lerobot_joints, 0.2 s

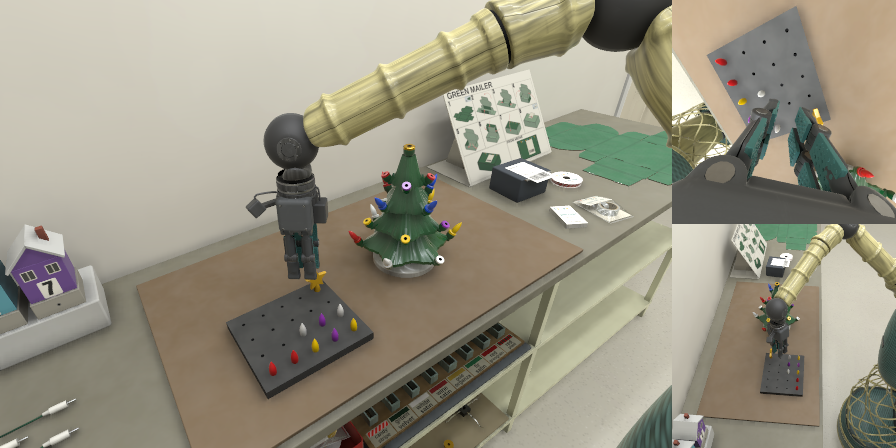R joints 133 3 55 91 -38 -66 6, 674 181 1008, -7 5 -100, 83 -56 -8, 25. Torso joints 522. Base. Camera 126 377 1466, 76 -37 -54, -47 -88 -5
{"j1.pos": 132.8, "j2.pos": 3.3, "j3.pos": 55.1, "j4.pos": 91.3, "j5.pos": -38.1, "j6.pos": -65.6, "j7.pos": 5.6, "grip.pos": 22, "t1.pos": 522.1, "forward.pos": 0.0, "left.pos": 0.0, "turn_left.pos": 0.0}

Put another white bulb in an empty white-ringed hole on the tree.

{"j1.pos": 133.8, "j2.pos": -0.8, "j3.pos": 54.5, "j4.pos": 93.4, "j5.pos": -39.3, "j6.pos": -61.7, "j7.pos": 9.8, "grip.pos": 22, "t1.pos": 522.6, "forward.pos": 0.1, "left.pos": 0.0, "turn_left.pos": 0.0}
